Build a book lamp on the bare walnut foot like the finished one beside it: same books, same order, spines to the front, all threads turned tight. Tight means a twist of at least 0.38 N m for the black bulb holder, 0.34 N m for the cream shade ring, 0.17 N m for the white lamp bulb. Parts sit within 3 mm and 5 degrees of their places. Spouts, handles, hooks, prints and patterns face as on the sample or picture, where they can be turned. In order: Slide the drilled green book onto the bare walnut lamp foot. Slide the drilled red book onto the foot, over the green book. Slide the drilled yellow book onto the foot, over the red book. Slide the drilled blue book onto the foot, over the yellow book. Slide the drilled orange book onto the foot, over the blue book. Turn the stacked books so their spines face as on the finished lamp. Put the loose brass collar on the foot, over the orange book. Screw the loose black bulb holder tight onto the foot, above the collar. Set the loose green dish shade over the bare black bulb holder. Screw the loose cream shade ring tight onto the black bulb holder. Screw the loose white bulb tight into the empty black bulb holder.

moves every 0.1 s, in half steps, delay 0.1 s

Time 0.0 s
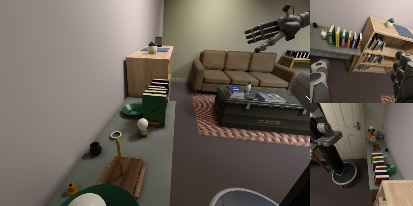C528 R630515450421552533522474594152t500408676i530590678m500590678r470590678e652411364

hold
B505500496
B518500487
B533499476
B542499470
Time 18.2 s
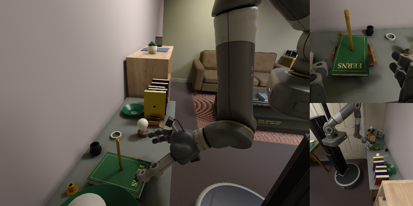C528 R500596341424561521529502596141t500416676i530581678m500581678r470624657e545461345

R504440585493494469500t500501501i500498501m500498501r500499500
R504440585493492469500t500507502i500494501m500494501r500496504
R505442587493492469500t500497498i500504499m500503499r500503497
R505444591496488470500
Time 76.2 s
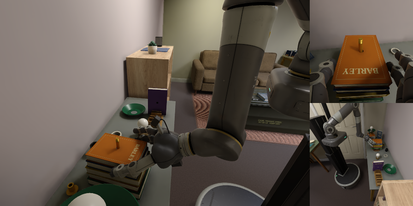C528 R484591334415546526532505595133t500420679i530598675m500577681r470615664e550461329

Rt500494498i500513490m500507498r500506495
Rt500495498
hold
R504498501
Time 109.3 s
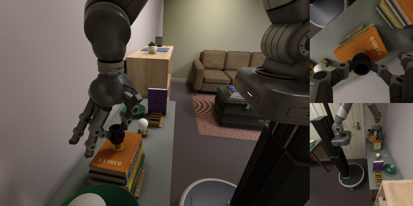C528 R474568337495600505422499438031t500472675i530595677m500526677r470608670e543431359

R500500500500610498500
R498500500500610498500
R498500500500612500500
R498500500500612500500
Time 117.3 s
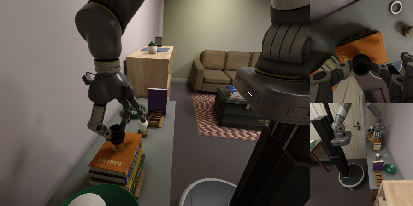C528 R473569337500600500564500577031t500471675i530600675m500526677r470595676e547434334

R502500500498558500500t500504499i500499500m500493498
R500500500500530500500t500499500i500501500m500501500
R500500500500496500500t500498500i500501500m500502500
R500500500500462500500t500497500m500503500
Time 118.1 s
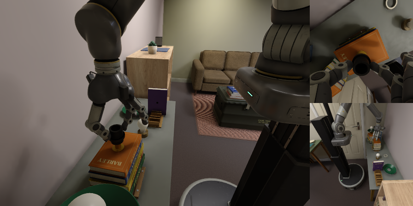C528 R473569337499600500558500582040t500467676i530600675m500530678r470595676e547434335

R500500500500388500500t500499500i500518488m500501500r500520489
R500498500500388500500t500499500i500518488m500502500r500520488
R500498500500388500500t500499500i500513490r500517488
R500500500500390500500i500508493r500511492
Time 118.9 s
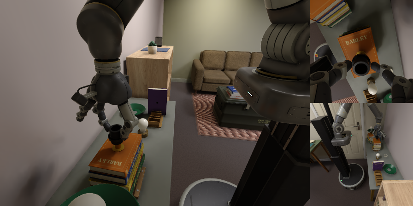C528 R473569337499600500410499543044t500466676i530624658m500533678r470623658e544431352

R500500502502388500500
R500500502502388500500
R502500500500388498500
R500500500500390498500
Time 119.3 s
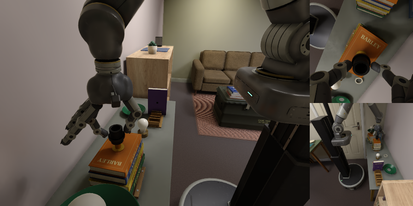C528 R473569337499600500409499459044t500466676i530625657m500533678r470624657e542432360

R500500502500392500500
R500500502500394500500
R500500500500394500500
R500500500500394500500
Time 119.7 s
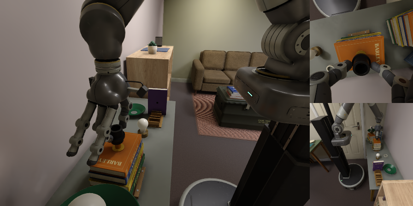C528 R474569337500600500470500404044t500466676i530625657m500533678r470624657e540433368

R500500500500394500500
R500500500500394500500
R500500502500394500500
R500500502500396502500
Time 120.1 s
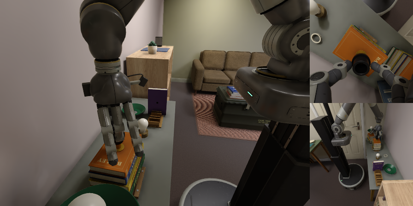C528 R474569337500600500551500414044t500466676i530625657m500533678r470624657e538435375

R500500500500402502500
R500500500502412500500t500502500m500498500
R500500500502434500500t500511500m500490500
R500500500500456500500t500512500m500489500
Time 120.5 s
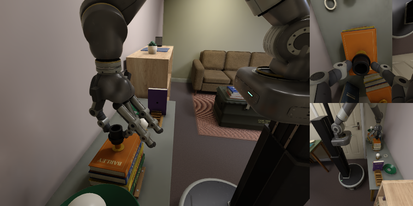C528 R474569337499600500596501472044t500466676i530625657m500533678r470624657e537438381

R502500500500476500500t500502500m500498500
Rt500509497i500498502m500485495r500496503
Rt500519492i500494505m500469487r500493506
Rt500527488i500492507m500460480r500492506
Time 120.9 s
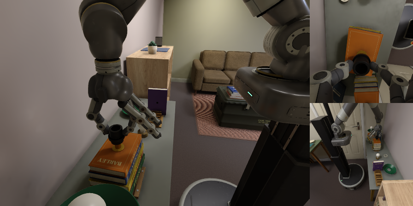C528 R474569337499600500600501494034t500470676i530624657m500528678r470624658e536438383

R500500500500502500500i500492506m500461481r500492506
R500500500498526500500t500529488i500492506m500459480r500492506
R502500500498556500500i500492506r500492505
R502500498500580500500i500492505r500492505
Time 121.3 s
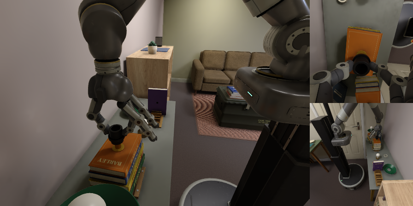C528 R473569337500600500599500485032t500472675i530614665m500527678r470614665e536438383

R502500498500598500500i500492505r500492505
R502500498500606502500r500492505
R502500498500606502500i500494504r500492504
R500500498500606500500i500494503r500492504
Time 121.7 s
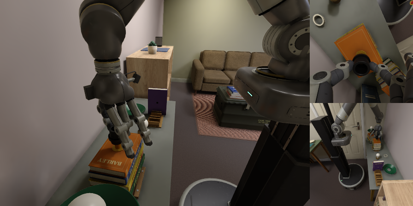C528 R474569337500600500565500424032t500472675i530606671m500527678r470604671e538436377

R500500498500606500500i500496502r500493504
R500500498502606502500
R500500498502608502500i500497501m500458480
R500500498500612500500
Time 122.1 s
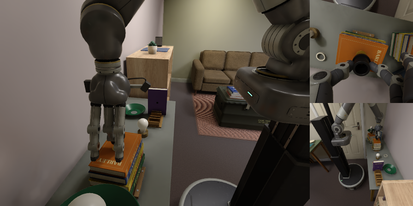C528 R474569337500600500489500401032t500472675i530600674m500527678r470596676e539434369

R498500498500612500500
R498500498500610500500i500497501
R498500500500610500500
R498500500500610500500
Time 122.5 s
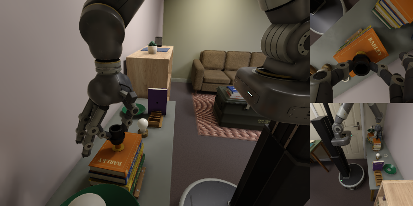C528 R474569337499600499417499444032t500472675i530597675m500527678r470595677e541432362

R498500500502610500500
R498500500500612498500
R498500500500612498500e504502472
R498500502500610500500
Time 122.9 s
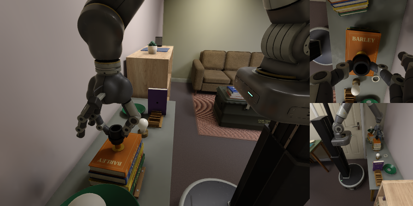C528 R473569337499600500403499526032t500472675i530595676m500527678r470595677e543431354

R500500502500610500500
R500500502500612498500
R500500502500612498500
R500500502498610500500
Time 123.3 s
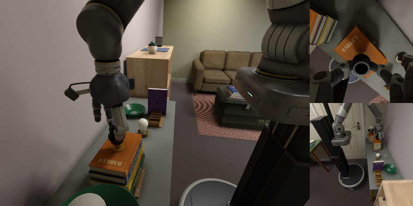C528 R473569337499600500457500590032t500472675i530595676m500527678r470595677e545432346

R500500502498610500500
R500500502498610500500
R502500502498612500500
R502500500498606500500
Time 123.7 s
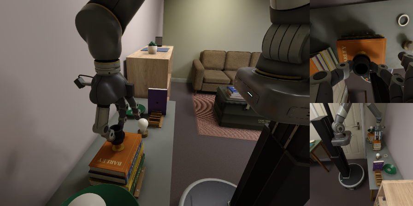C528 R473569337499600500540500592032t500472675i530595676m500527678r470595677e547433338

R502500500498592500500
R502500500498572500500t500515495m500477492
R500500500498552500500t500499500m500499500
R500500500498520500500t500498500m500501500
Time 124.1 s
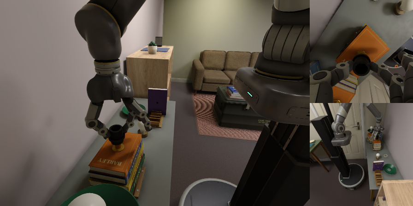C528 R473569337500600500590500543032t500472675i530595676m500527678r470595677e548436330

R500500500500486502500t500497500m500503500
R500500500500448502500t500497500m500503500
R500500500500414500500t500497500m500503500
R500500502500394500500
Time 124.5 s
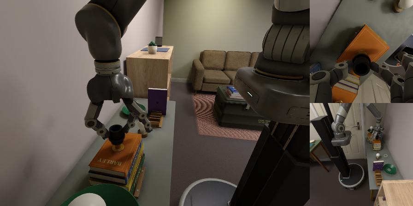C528 R473569337499600500586500551038t500468676i530595676m500530678r470595677e548435331

R500500500500388500500i500509496r500509496
R500500500500388500500t500499500i500517491m500501500r500517491
R500500500500388500500t500499500i500517490r500517490
R500500500500388500500i500516489r500513491
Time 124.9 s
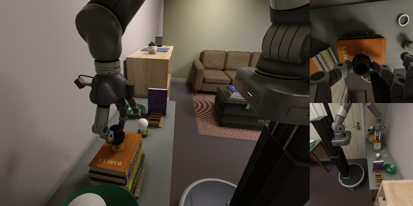C528 R473569337499600500519500598042t500466676i530603672m500532678r470603673e546433340

R500498500500388500500i500514489r500511492
R500498500500390500500i500511492r500511491
R500500500500390500500i500507495r500508493
R500500500500388500500r500504496
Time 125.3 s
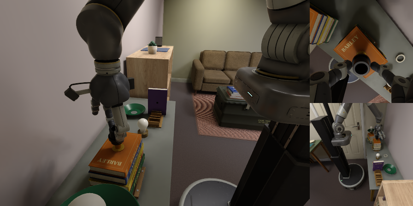C528 R473569337499600500438499578043t500466676i530621660m500532678r470620661e544432348

R502500500500388500500r500503497
R502500500502388500500i500501499r500503497
R500500502502388500500
R500500502500390498500r500503497
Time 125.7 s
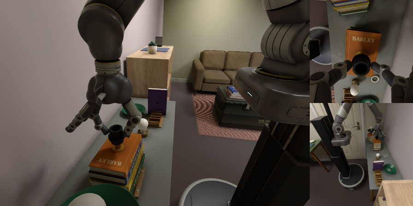C528 R473569337499600500400499502043t500466676i530623659m500532678r470619662e543432356

R500500502500390498500r500503497
R500500500500388500500r500503497
R500500500500388500500
R500500500500390500500
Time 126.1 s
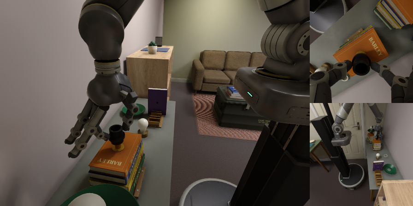C528 R473569337500600500434500425043t500466676i530623658m500532678r470617664e541433364

R500500500500392500500
R502500502500394500500
R500500500500394500500r500506495
R500500500500394500500
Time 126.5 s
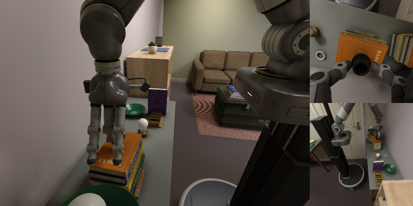C528 R474569337500600500512500401043t500466676i530623658m500532678r470616665e539434372

R500502502500394500500
R500500502500398502500r500505496
R500500500500406500500r500505496
R500500500502420500500t500505500i500501499m500494500r500506495
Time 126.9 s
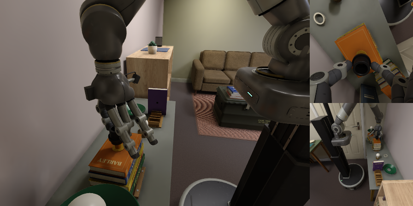C528 R473569337499600500581500441043t500466676i530623658m500532678r470619662e537437379

R498500500500442500500t500509500m500491500
R502500500500466500500t500508498i500499500m500487497r500500499
R502500500500484500500t500516495i500497502m500474490r500496503
Rt500525489i500494505m500461481r500493505
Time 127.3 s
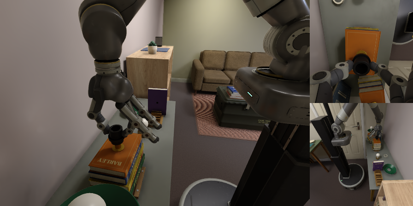C528 R473569337500600500599500484035t500470676i530622660m500528678r470623659e536438383

Rt500526489i500494505m500461481r500494505
Rt500528489i500495504m500459480r500496503
R500498500500510502500i500496503r500497502
R500498500500532502500i500496503r500497502
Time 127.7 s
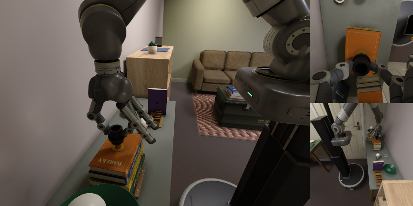C528 R474569337500600500599500486032t500471675i530613667m500526677r470612668e536439383

R500498500500558502500r500497502
R500498500500578502500r500496502
R500498500500590502500
R500498500500594502500i500499501r500497502
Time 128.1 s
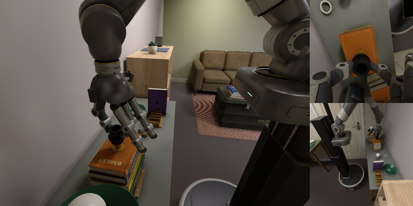C528 R474569337500600500585500448032t500471675i530609670m500527678r470608670e537437379

R500500500500596502500r500495503
R500500500500596500500
R500498498500594500500r500498501
R500498498502594502500r500499501
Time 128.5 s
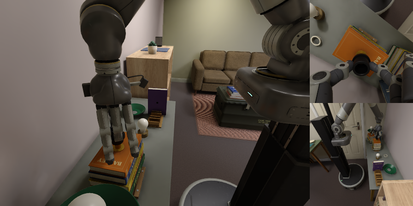C528 R474570337500600499528499404032t500471675i530607671m500527678r470602673e538435373

R500498498502594502500
R500500498500594500500
R500500498500592500500r500502498
R500498498502582500500e506496478
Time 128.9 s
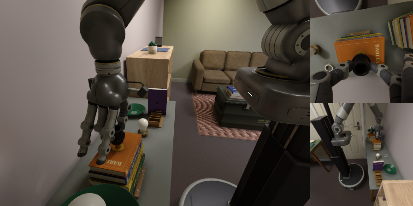C528 R473570337500600499456499410032t500471675i530606671m500527678r470602674e540433367

R500498498502564500500
R500498500500534500500r500497501
R500498500500510500500r500494503
hold
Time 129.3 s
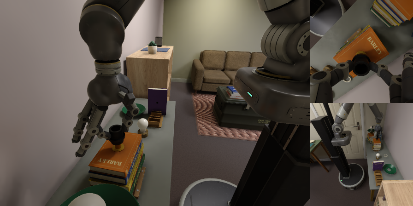C528 R473570337499600500420499440032t500471675i530606671m500527678r470603672e541433363

Rr500495502
R500498498500508500500
R500498498500536500500r500497501
R500498498500564500500
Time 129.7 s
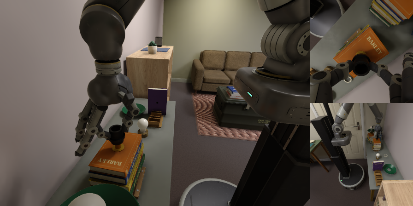C528 R473570337499600499418499443032t500471675i530606671m500527678r470596676e541432363

R500498498500588498500
R500498498500602498500
R500500500500606500500
R500500500500608500500
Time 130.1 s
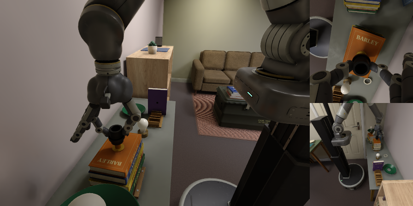C528 R473570337499600500400499502032t500471675i530606671m500527678r470595676e542432357

R498498500500608498500
R498500500500606498500
R500500500500606500500
R500500500500608500500
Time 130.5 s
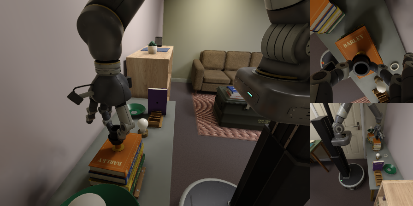C528 R473570337499600500434500575032t500471675i530606671m500527678r470595676e544432349

R500500500498608498500
R500500500498608498500
R500500500498606500500
R500500500498606500500
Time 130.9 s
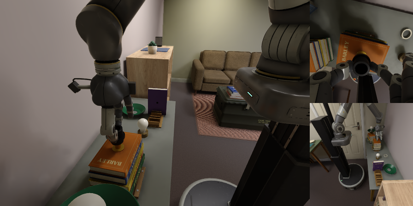C528 R473570337500600500511500599032t500471675i530606671m500527678r470595676e546433341

R500500500498608500500
R500500500498604500500
R500500500498594500500
R500500500498580500500t500518494i500501499m500472489
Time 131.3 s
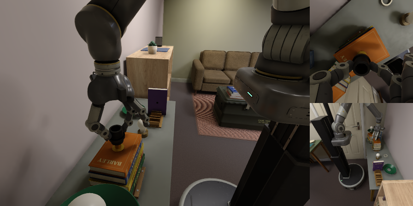C528 R473570337500600501580500560032t500471675i530606671m500527678r470595676e547435332

R500500500498558500500t500504499i500501500m500493498
R500498500498532502500t500499500i500501500m500501500
R500500500498498502500t500498500m500502500
R500500500500472500500t500497500m500503500
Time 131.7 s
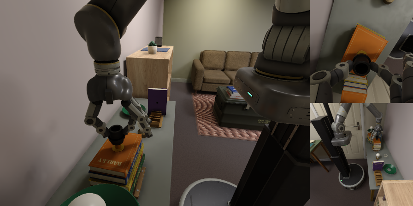C528 R473570337500600500598500521035t500470675i530606672m500529678r470595676e548437327

R500500500500464500500t500497500
R500500500500462500500
R500500502500462500500i500506496m500501500r500508496
R500498500500464500500t500499500i500512492m500501500r500516491
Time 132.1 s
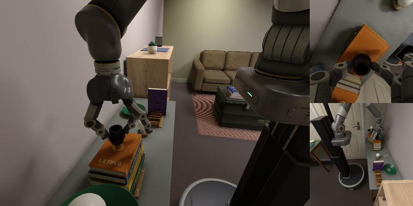C528 R473570337500600500590500544041t500467675i530606672m500531678r470595676e548436330

R500500500500464500500t500499500i500509494r500517491
R500500500500454500500t500498500i500512491m500501500r500516490
R500500502500424500500i500509492r500514490
R500500502500400500500r500511491
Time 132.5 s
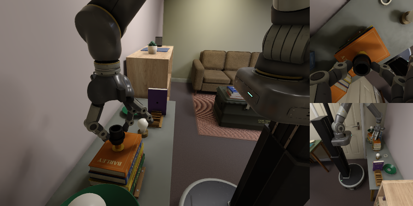C528 R473570337500600500571500570043t500466675i530616665m500532678r470613666e547435333

R500500500500390500500i500505496
R500498500500388500500
R500498500500388500500
R500500500500388500500r500501499
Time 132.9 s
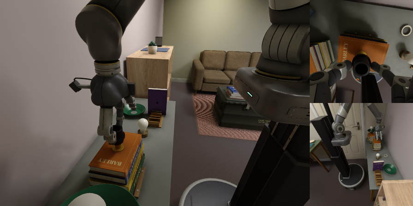C528 R473570337500600500497500600044t500465675i530624657m500533678r470624658e545433342

R500500500500390500500
R502500500500390500500
R502500500500388500500
R500500500500388500500
